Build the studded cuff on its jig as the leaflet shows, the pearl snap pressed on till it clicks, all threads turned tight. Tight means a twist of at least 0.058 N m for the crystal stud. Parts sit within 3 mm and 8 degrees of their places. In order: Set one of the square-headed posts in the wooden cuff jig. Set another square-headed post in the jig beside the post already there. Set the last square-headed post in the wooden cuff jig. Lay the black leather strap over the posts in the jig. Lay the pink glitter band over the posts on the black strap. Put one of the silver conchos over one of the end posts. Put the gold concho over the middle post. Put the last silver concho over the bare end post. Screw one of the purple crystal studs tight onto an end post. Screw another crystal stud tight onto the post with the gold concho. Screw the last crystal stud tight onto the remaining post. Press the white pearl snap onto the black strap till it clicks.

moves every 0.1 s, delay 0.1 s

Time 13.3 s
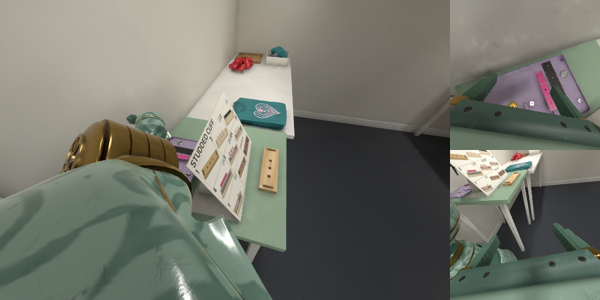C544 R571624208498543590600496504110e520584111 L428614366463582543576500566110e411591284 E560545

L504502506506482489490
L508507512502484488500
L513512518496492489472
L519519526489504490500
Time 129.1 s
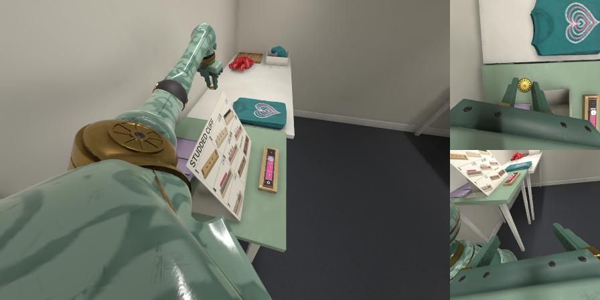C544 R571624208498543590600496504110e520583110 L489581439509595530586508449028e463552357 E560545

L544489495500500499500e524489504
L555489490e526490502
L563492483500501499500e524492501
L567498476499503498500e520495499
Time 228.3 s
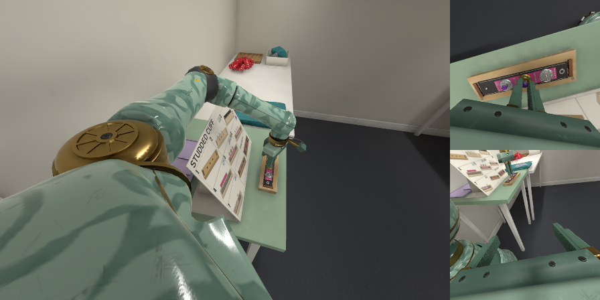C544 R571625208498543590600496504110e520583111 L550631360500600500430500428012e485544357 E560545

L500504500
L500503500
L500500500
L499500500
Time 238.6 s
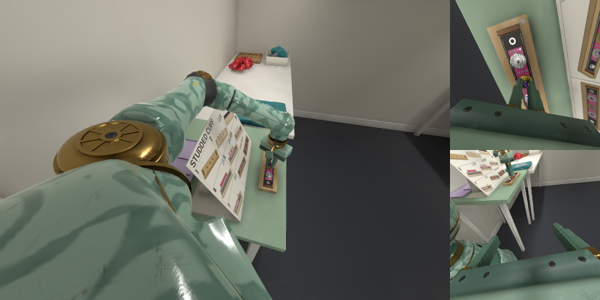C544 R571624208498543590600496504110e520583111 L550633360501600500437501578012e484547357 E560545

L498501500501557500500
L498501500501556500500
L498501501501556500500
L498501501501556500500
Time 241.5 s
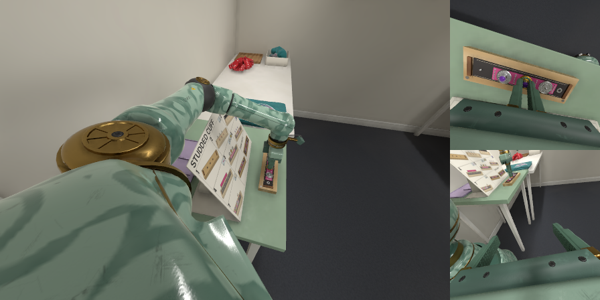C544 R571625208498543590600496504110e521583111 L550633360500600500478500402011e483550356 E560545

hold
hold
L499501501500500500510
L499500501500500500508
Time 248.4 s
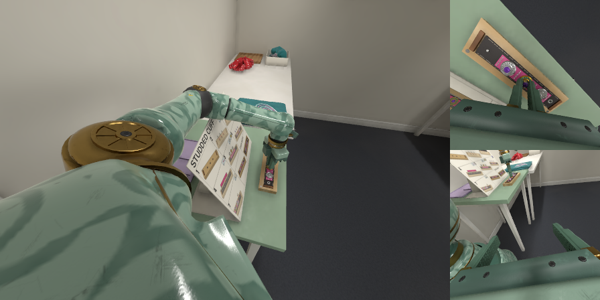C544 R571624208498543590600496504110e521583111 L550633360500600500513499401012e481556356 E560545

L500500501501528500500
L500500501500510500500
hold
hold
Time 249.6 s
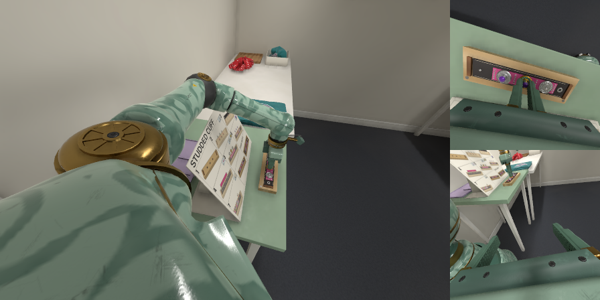C544 R571624208498543590600496504110e520583111 L550633360500600500478500402012e484548357 E560545

hold
hold
hold
L500500500500500500510
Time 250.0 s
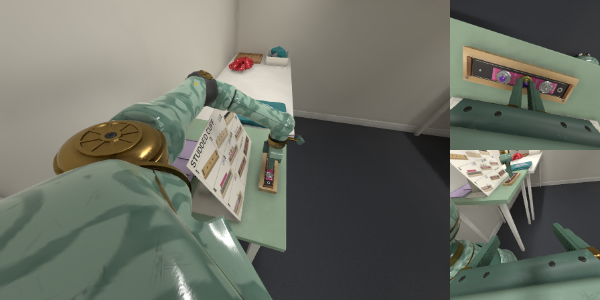C544 R571624208498543590600496504110e521583111 L550633360500600500478500402012e485547357 E560545

L500499500500500500508
L500498500500490500500
L499498500500468500500
L499500500500451500500
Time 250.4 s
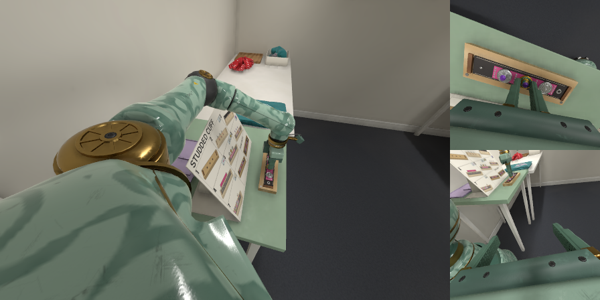C544 R571624208498543590600496504110e520583111 L550633360500600500490500400020e484546357 E560545

L500500500500446501500
L500499500499445501500
L500499500499444500500
L500500500500444500500
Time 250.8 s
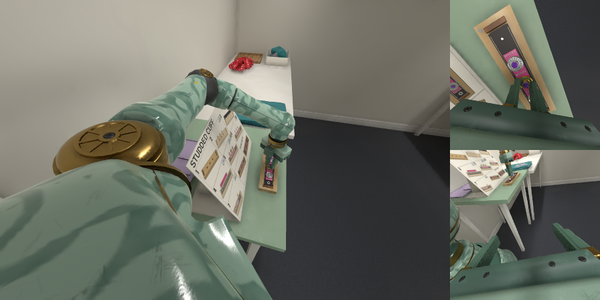C544 R571624208498543590600497504110e520583111 L550633360500600499565499424020e485546357 E560545

L500500499500444501500
L500500499499445501500
L500500500499445501500
L500499500500445501500
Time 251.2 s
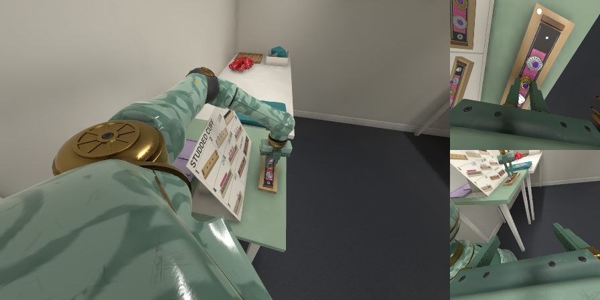C544 R571624208498543590600496504110e520583111 L550633360500600499600500498020e485545357 E560545

L500499500500445501500
L499500499500445500500
L500500500500444500500
L499499500499445501500
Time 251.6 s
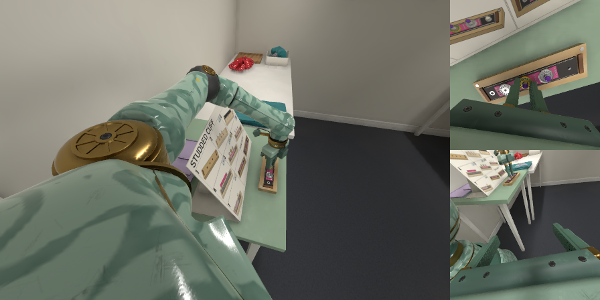C544 R571624208498543590600496504110e520583111 L550633360501600499569500573020e486543356 E560545

L500499500499445501500
L500500500499444500500
L500500500500445500500
L500499499500445501500
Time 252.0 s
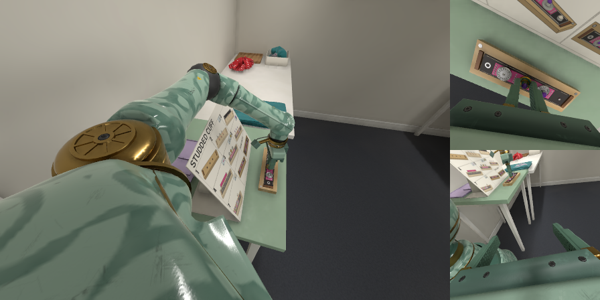C544 R571624208498543590600496504110e520583111 L550633360501600499492501600020e487542356 E560545

L500500499499445501500
L500500500499445500500
L499499500500445500500
L499499500500445501500
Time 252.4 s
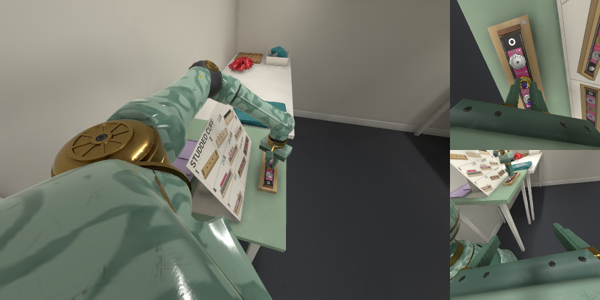C544 R571624208498543590600496504110e520583110 L550633360501600499421501561020e488540356 E560545

L500500500499445501500
L500500500499444500500
L499500500500445500500
L500499499500445501500
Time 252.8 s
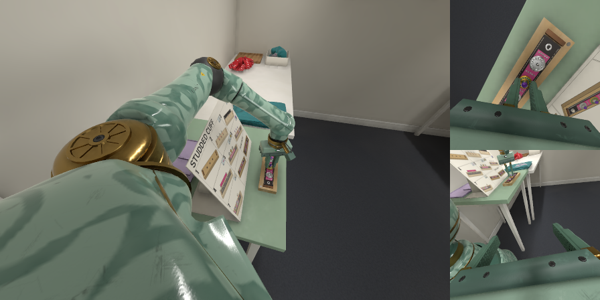C544 R571624208498543590600496504110e520583110 L550633360501600500401501483020e489538356 E560545

L500499499499445501500
L500500500500455500480
L500500500500477500500
hold
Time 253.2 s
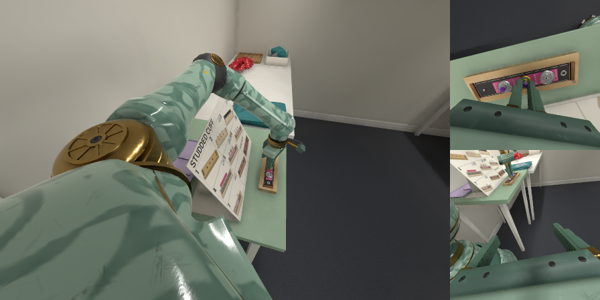C544 R571624208498543590600496504110e520583110 L550633360501600500436500423012e491536355 E560545

L499500500
L499501500
hold
L499502500
L499503500
hold
L499502500
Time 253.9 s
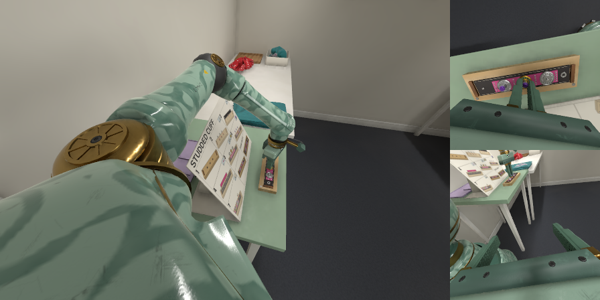C544 R571624208498543590600496504110e521583111 L550633360501600500437500422012e491536356 E560545

L499502500500510500500
L499502500500532500500
L499501500501549500500
L499501500501555499500
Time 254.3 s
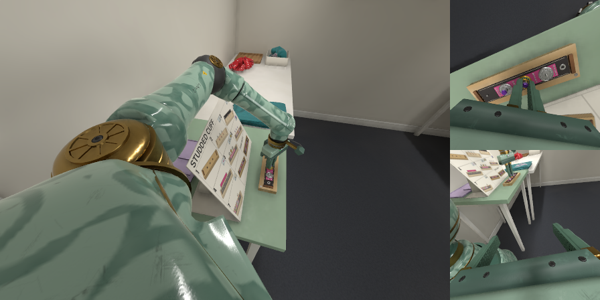C544 R571624208498543590600496504110e520583111 L550633360501600500416500445012e490537356 E560545

L499502500500556499500
L500502500500556500500
L499502500501556500500
L499501500501556500500
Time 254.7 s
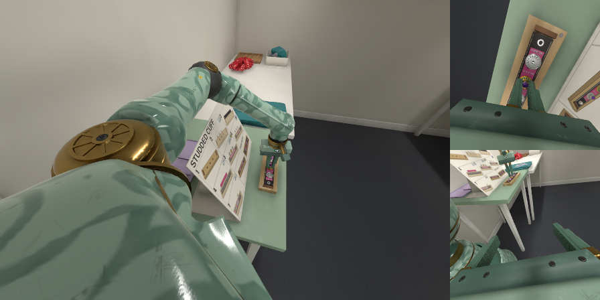C544 R571624208498543590600496504110e521583111 L550633360501600500403501525012e487541356 E560545

L499501500500556500500
L499502500500556500500
L499502500501555500500
L499501500501556500500
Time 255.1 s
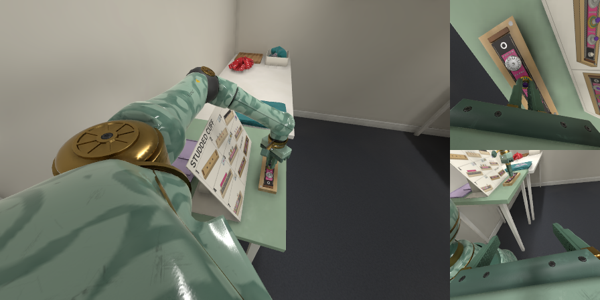C544 R571624208498543590600496504110e520583111 L550633360501600499453501588012e486544357 E560545

L499501500500556500500
L498501501500556500500
L498501501501556499500
L498501501501555499500
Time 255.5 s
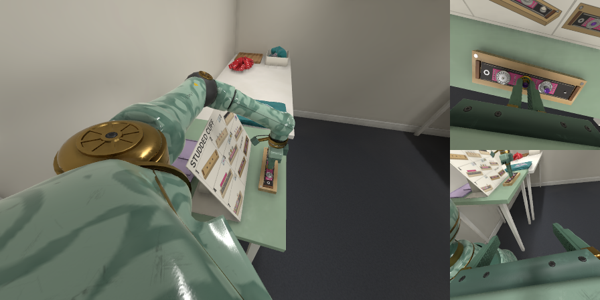C544 R571624208498543590600497504110e520583111 L550633360501600499534501594012e484547357 E560545

L498501501501555500500
L499501501501556500500
L499500502501556500500
L499500502501555500500
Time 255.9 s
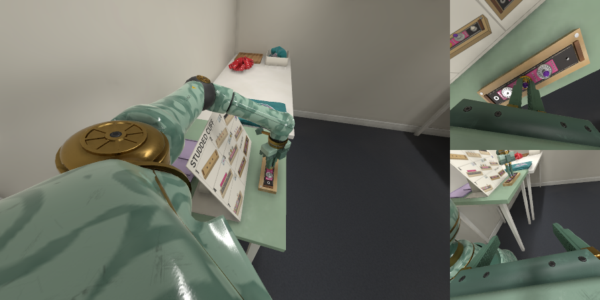C544 R571624208498543590600496504110e520583111 L550633359501600499593500538012e483550356 E560545

L499501501501555500500
L499500501501556499500
L499500502501556499500
L499500502501556499500
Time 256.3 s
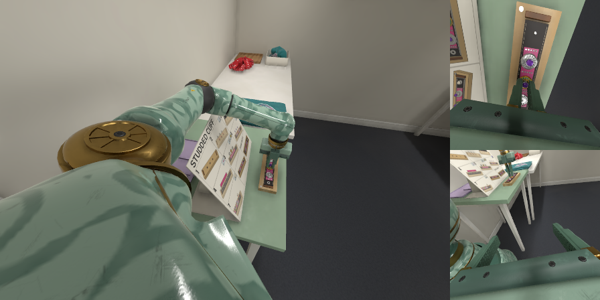C544 R571624208498543590600496504110e520583111 L550633359500600499590499457012e482552356 E560545

L499501502501555499500
L500501501501555499500
L500501501502555499500
L500501501502555499500
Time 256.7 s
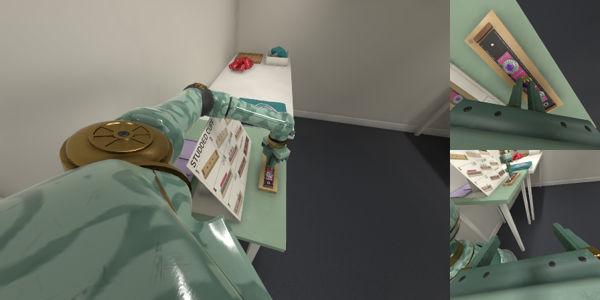C544 R571624208498543590600496504110e521583111 L550634360500600499528499404012e481555356 E560545

L500501501501544500500
L500501501500523500500
L500501501500507500500
hold
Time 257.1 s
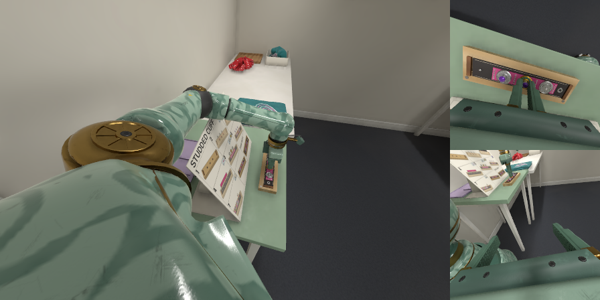C544 R571624208498543590600496504110e520583111 L550634360500600499478500403012e481556356 E560545

hold
Le502495501
Le504489502
Le506486502
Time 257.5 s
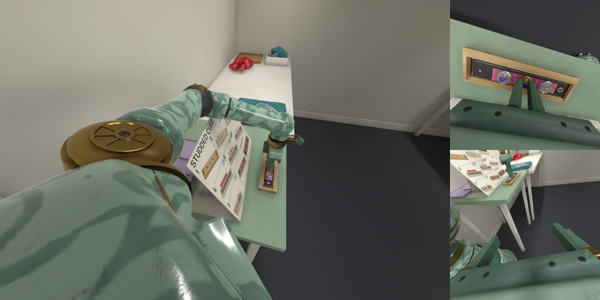C544 R571624208498543590600496504110e521583111 L550634360500600500477500403012e481555356 E560545

L500502500e507484502
Le508484501
Le508485501
hold
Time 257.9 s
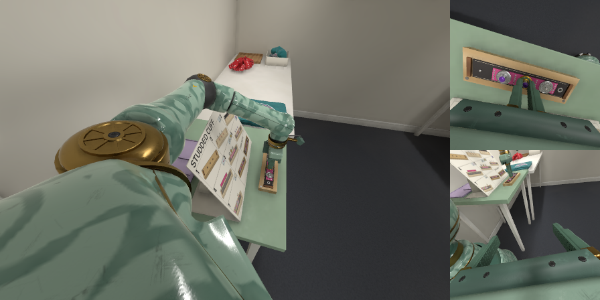C544 R571625208498543590600496504110e521583111 L550634360501600500477500403012e484549357 E560545

Le503495500
hold
hold
L500502500500499500510
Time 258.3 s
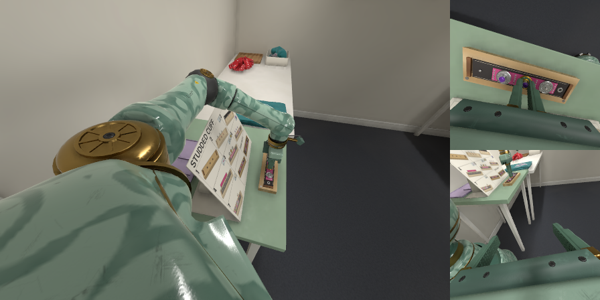C544 R571624208498543590600496504110e521583111 L550634360501600500477500403012e485546357 E560545

L500501500500499500508
L500500500
L500498500500486500500
L500498500500464500500
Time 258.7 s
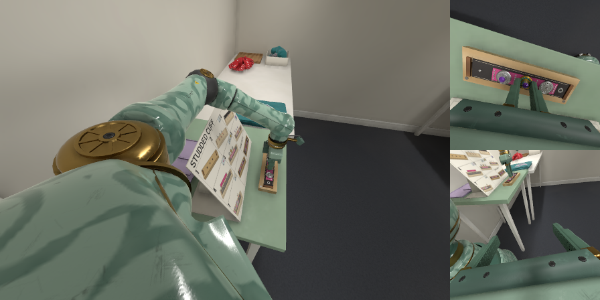C544 R571624208498543590600496504110e520583110 L550634360500600500480500402020e485546356 E560545

L500499500500451500500
L500500500499448500500
L500500500499447500500
L500499500499447501500
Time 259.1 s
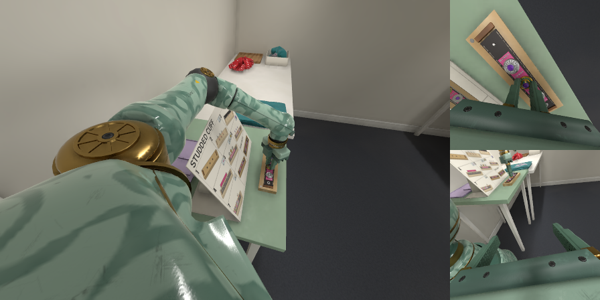C544 R571624208498543590600496504110e520583110 L550634360501600500549499413020e485545356 E560545

L500499499500446501500
L500500499500447500500
L499500500500447500500
L499499500499447501500
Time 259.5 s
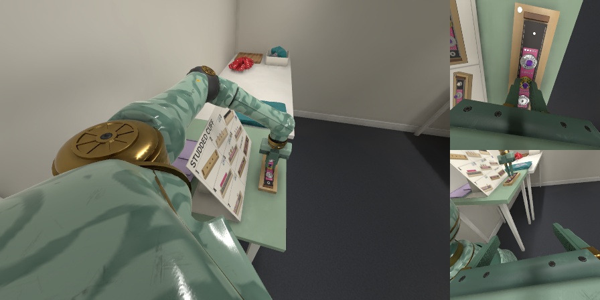C544 R571624208498543590600496504110e520583111 L550633360501600500597499475020e486544356 E560545

L500499500499448501500
L500500500500447500500
L500500500500447500500
L499500500499447500500
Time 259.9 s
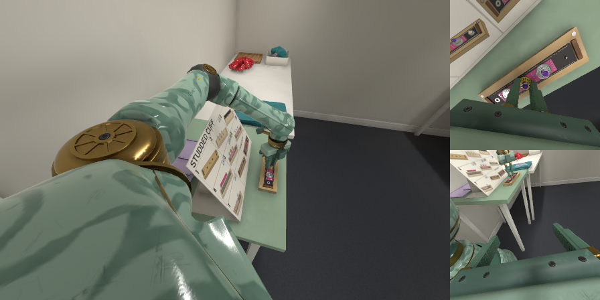C544 R571624208498543590600496504110e520583111 L550633360501600500586499552020e486542356 E560545

L500499500499447500500
L500499499500447501500
L500500499500447501500
L500500500499447500500
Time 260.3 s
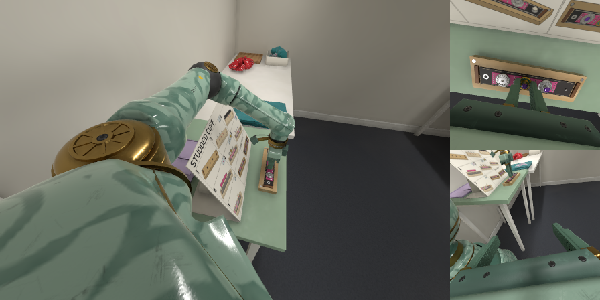C544 R571624208498543590600496504110e520583111 L550633360501600500522500597020e487541356 E560545

L499500500499447500500
L499499500499447500500
L500500500500448501500
L500500500500447501500
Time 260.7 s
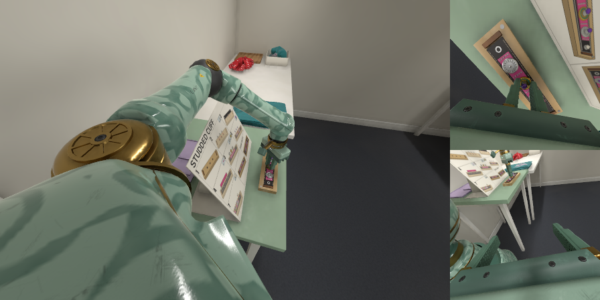C544 R571624208498543590600496504110e520583111 L550633360501600500446501584020e488539356 E560545

L500500500499447500500
L500499499499447500500
L499499499500447500500
L500499500500448500500
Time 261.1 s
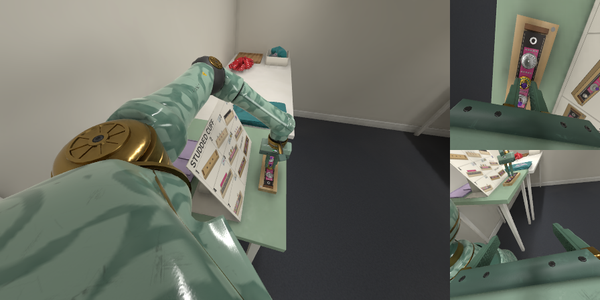C544 R571624208498543590600496504110e521583110 L550633360500600500402500520020e490538356 E560545

L500500500499447500500
L499500500499446501480
L500499500500460501500
L500500499500483500500
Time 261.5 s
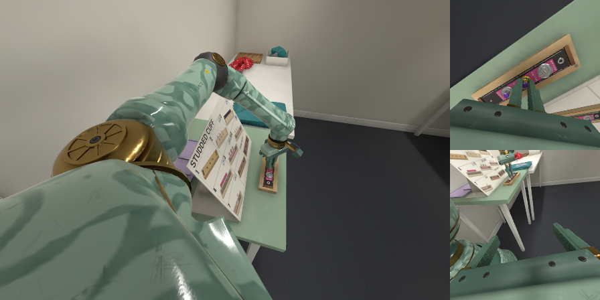C544 R571624208498543590600496504110e520583110 L550633360500600500416500446012e491535355 E560545

hold
L499501500500500500500
hold
L499502500
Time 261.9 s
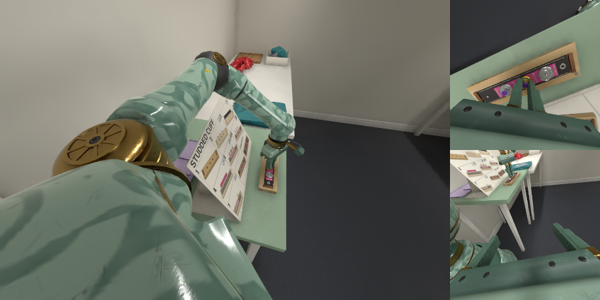C544 R571624208498543590600496504110e520583111 L550633360500600500421500439012e492535355 E560545

hold
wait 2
L499502500500505500500
L499502500500526500500
L499502500500546500500
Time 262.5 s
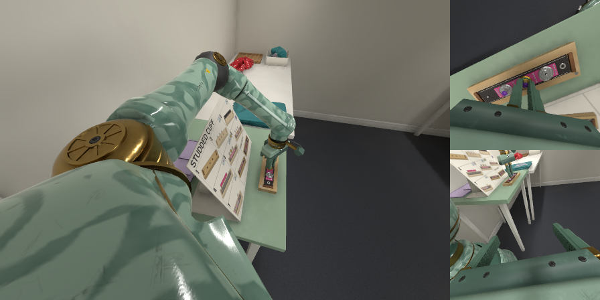C544 R571624208498543590600496504110e520583111 L550633360500600500419500441012e492535355 E560545

L499502500500555499500
L499502500500557499500
L499501500501556500500
L499501500501556500500
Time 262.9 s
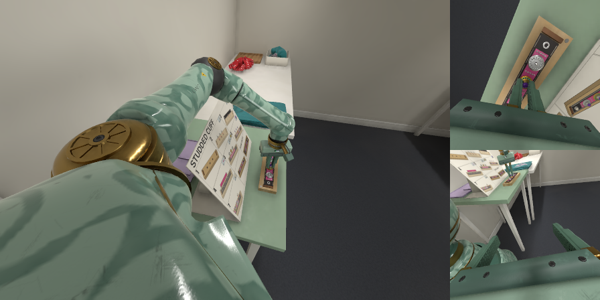C544 R571624208498543590600496504110e520583111 L550633360501600500401501512012e489539356 E560545

L499502500500556500500
L499502500500557500500
L499501500501557500500
L499501501501557500500
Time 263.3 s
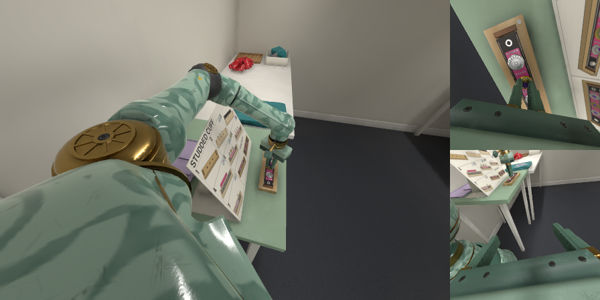C544 R571624208498543590600496504110e520583111 L550634360501600500442500581012e487542356 E560545

L498502501500557500500
L498502501500556500500
L498501501501557500500
L498501501501556500500
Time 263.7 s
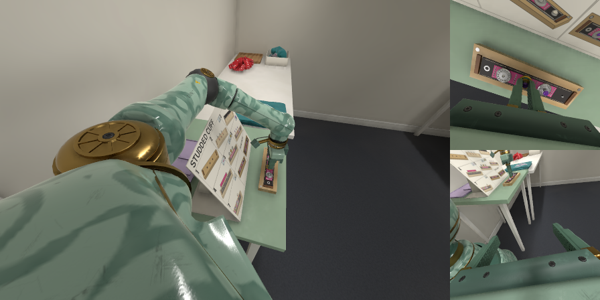C544 R571624208498543590600496504110e520583111 L550634360501600500522500598012e485545357 E560545

L499501501501557500500
L499501502501557500500
L499500501501556500500
L499500501501555500500
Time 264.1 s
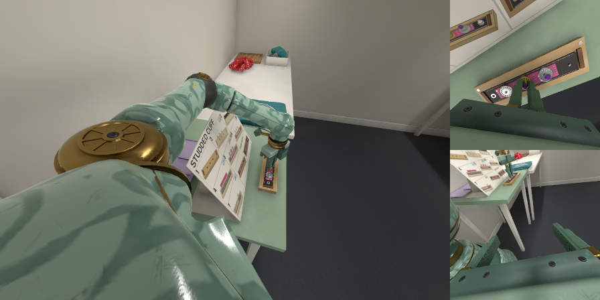C544 R571624208498543590600496504110e521583111 L550634360501600500587500549012e484548356 E560545

L499500501501556500500
L499500501501557500500
L499501501501556500500
L499501501500556500500
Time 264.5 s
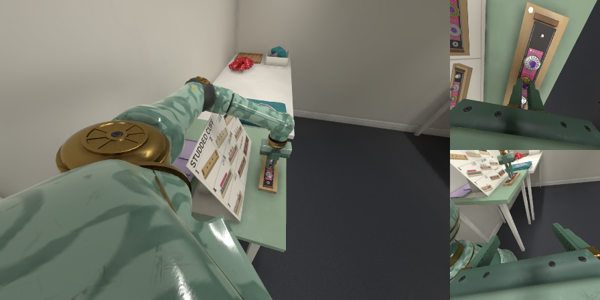C544 R571624208498543590600496504110e520583111 L550634360500600500595500468012e483551356 E560545

L499501500500556500500
L499501500501554500500
L498501501501545500500
L499501501500535500500
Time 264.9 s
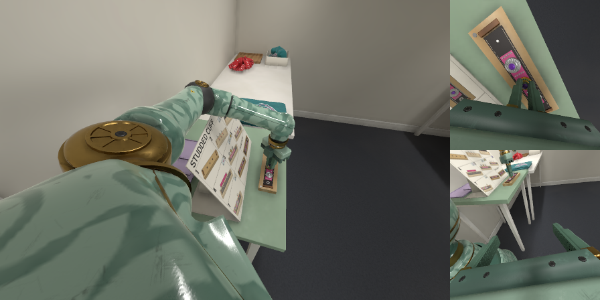C544 R571624208498543590600497504110e520583111 L550634360500600500541500409012e482553356 E560545

L499502501500526500500
L499502501501518500500
L498502501501513500500
L499502501500508500500
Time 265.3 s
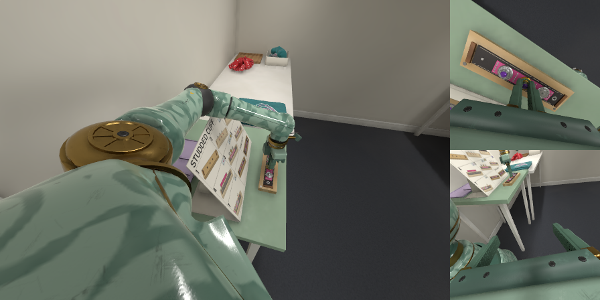C544 R571624208498543590600496504110e520583111 L550634360500600500501500400012e482554356 E560545

L499502502500504500500
hold
hold
L500500500500500500510
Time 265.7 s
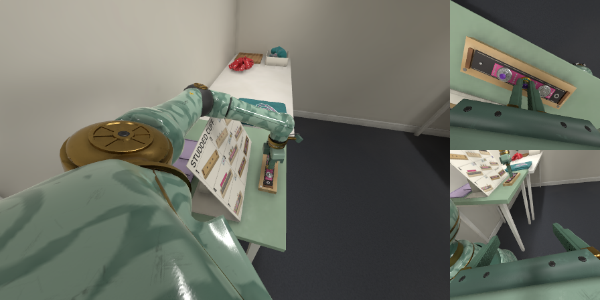C544 R571624208498542591600496504110e521583111 L550634360501600500494500400012e481555356 E560545

hold
L500500500
hold
L500497500
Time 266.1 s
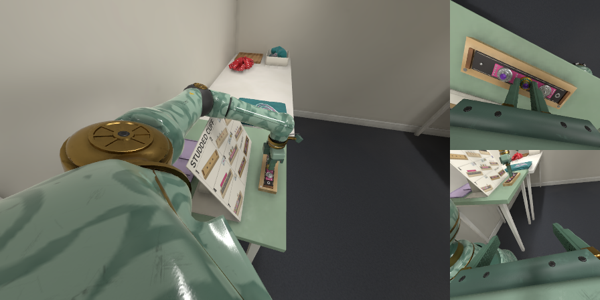C544 R571624208498543590600496504110e520583110 L550634360501600500494500400022e481555356 E560545

L499484501500498500500
L497468502501495500500
L495452505502489499500
L492443508503481498500
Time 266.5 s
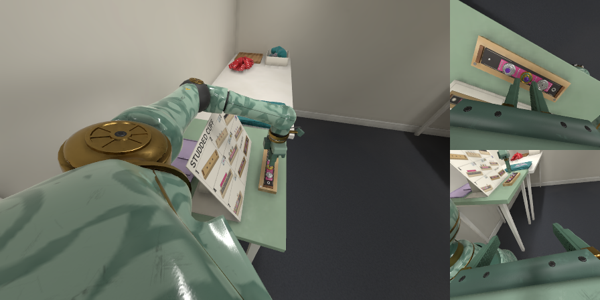C544 R571624208498543590600497504110e520583110 L549625360501600501499501400022e479552357 E560545

L489440512504474497500
L485441516504470496500
L482445519504467494500
L481450522504465493500
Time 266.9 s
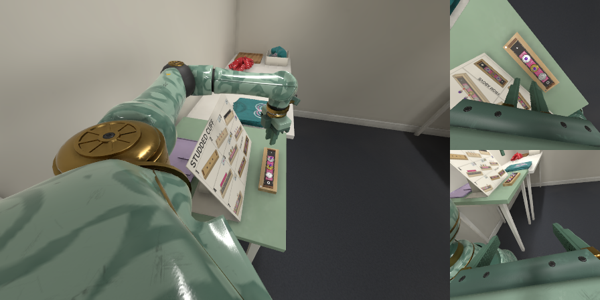C544 R571624208498543590600497504110e520583111 L544599366506599508538505408022e470541358 E560545

L480457524504465493500
L479461525503464493500
L478464526502464492500
L477468527502464491500
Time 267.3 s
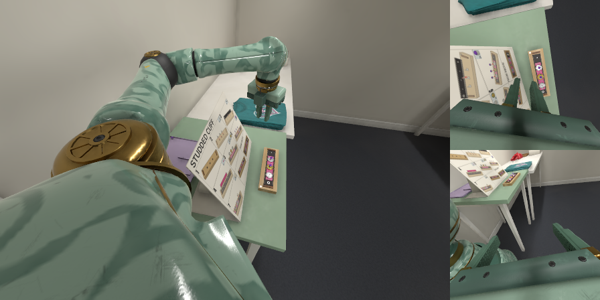C544 R571624208498543590600496504110e520583111 L536581377511598518580502440022e459536358 E560545

L477472528502464491500
L476475529501465491497
L476479529500465491500
L475483528499465490497
